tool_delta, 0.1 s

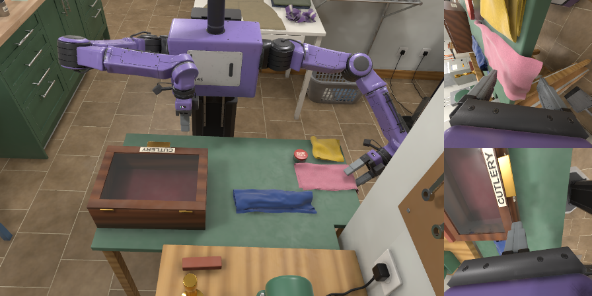R -97 739 775, 0 98 -17, -1 17 98, 0. L 537 937 728, -77 56 -31, 59 81 0, 85. Base. Camera 931, 3 73 68, 100 -4 0

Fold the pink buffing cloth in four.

R500500500 L503490510 B500500500
